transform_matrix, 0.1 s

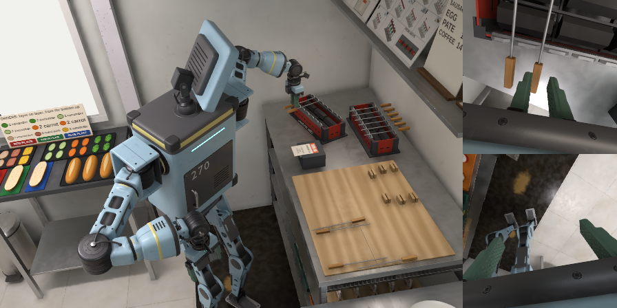R 298 -269 134, 0 0 -100, 0 -100 0, 110. L -71 763 129, -1 0 -100, 90 -43 -1, 23. Base. Camera 1106 -811 1337, -59 54 -61, 73 67 -12
right matrix: 1.000 0.001 -0.002 0.298 0.001 -1.000 0.001 -0.269 -0.002 -0.001 -1.000 0.134; gripper: 0.110
left matrix: 0.434 0.901 -0.006 -0.071 0.901 -0.434 -0.001 0.763 -0.003 -0.006 -1.000 0.129; gripper: 0.023
base: 0.000 0.000 0.000

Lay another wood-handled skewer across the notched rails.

right matrix: 1.000 0.001 -0.002 0.298 0.001 -1.000 0.002 -0.269 -0.002 -0.002 -1.000 0.134
left matrix: 0.560 0.828 -0.001 -0.043 0.828 -0.560 -0.009 0.744 -0.008 0.004 -1.000 0.162
